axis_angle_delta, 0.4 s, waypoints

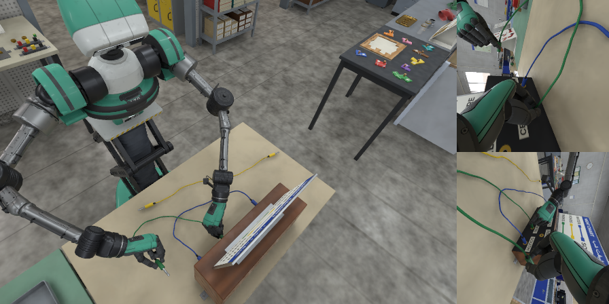R 587 -271 145, 64 0 -77, -1 100 0, 2, tips 15 34 124, 16 58 126, 6 45 65, -10 43 58, -22 41 53. L 636 -45 53, 60 -1 -80, -1 100 -2, 0, tips 18 -39 125, 17 -54 125, 7 -45 62, -10 -42 56, -22 -42 51. Base. Camera 843 -329 991, -38 49 -78, 71 70 9

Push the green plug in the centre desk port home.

right position: 0.2 0.0 -0.1; rotation: -0.01 1.00 0.07 0.1; gripper: 0.0; thumb: 0.1 0.7 -0.2; index: 0.1 -0.8 -0.3; middle: 0.0 0.0 0.0; ring: 0.0 0.0 0.0; little: 0.0 0.0 0.0
left position: -0.2 0.1 0.1; rotation: -0.04 -0.89 0.45 1.1; thumb: -0.2 -1.3 -0.5; index: 0.1 1.0 -0.4; middle: 0.0 0.0 0.0; ring: 0.0 0.0 0.0; little: 0.0 0.0 0.0
base: 0.0 0.0 0.0
